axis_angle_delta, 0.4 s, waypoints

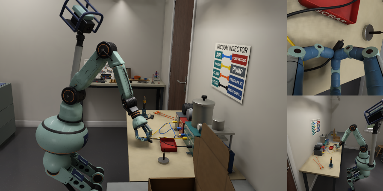R 434 -261 842, 44 -48 -76, -35 -87 35, 3, tips 0 -11 132, 6 3 129, -8 6 132. Base. Camera 280 -1503 1439, 9 96 -25, 100 -8 4

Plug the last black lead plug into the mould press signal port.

position: 4.0 -4.7 3.1; rotation: 0.02 0.37 0.93 9.0; gripper: 0.0; thumb: 0.0 0.6 -0.4; index: -0.5 -0.3 -0.3; middle: 0.8 -0.6 -0.6
base: 0.0 0.0 0.0
